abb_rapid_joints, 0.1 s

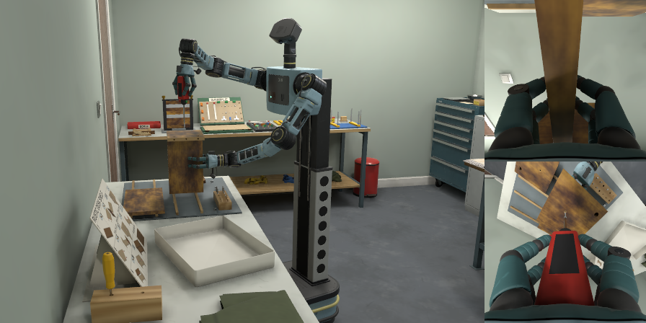R joints 104 17 -76 61 88 -102 -64, 588 -95 519, 17 6 -98, -32 95 0, 35, tips 18 -26 130, 19 25 130, -19 25 130, -19 -25 130. L joints 30 0 -77 57 -80 -50 30, 569 -85 183, 96 -28 1, 28 96 1, 8, tips 19 9 130, 19 -16 130, -19 -16 130, -19 9 130. Torso joints 865. Base. Camera 1401 2069 759, -45 -86 -24, -89 46 0
T_ROB_R: MoveAbsJ [103.7,17.2,-76.3,61.2,88.3,-102.4,-64.2], vmax, fine, tool0;
T_ROB_R: g_MoveTo 34.9;
T_ROB_R: Set_thumb [18.1,-26.2,129.6];
T_ROB_R: Set_index [18.6,25.0,129.9];
T_ROB_R: Set_middle [-18.6,25.5,130.1];
T_ROB_R: Set_ring [-18.6,-24.9,129.8];
T_ROB_L: MoveAbsJ [30.3,0.3,-77.4,56.9,-79.5,-50.2,30.4], vmax, fine, tool0;
T_ROB_L: g_MoveTo 8.5;
T_ROB_L: Set_thumb [18.5,8.8,129.8];
T_ROB_L: Set_index [18.6,-15.9,130.0];
T_ROB_L: Set_middle [-18.6,-15.7,130.4];
T_ROB_L: Set_ring [-18.6,9.1,130.4];
Set_torso [864.8];
Set_base [0.0,0.0,0.0];

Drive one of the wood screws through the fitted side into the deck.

T_ROB_R: MoveAbsJ [102.9,17.1,-76.5,61.1,88.2,-102.1,-64.3], vmax, fine, tool0;
T_ROB_R: g_MoveTo 20.2;
T_ROB_R: Set_thumb [17.9,1.1,119.5];
T_ROB_R: Set_index [19.6,-19.6,102.1];
T_ROB_R: Set_middle [-17.6,-18.5,103.1];
T_ROB_R: Set_ring [-17.6,19.1,101.9];
T_ROB_L: MoveAbsJ [30.2,0.3,-77.6,56.7,-79.9,-50.5,30.7], vmax, fine, tool0;
T_ROB_L: g_MoveTo 0.0;
T_ROB_L: Set_thumb [18.5,-22.2,108.8];
T_ROB_L: Set_index [18.6,31.3,89.0];
T_ROB_L: Set_middle [-18.6,30.4,92.4];
T_ROB_L: Set_ring [-18.6,-34.8,86.4];
Set_base [0.1,0.1,0.0];
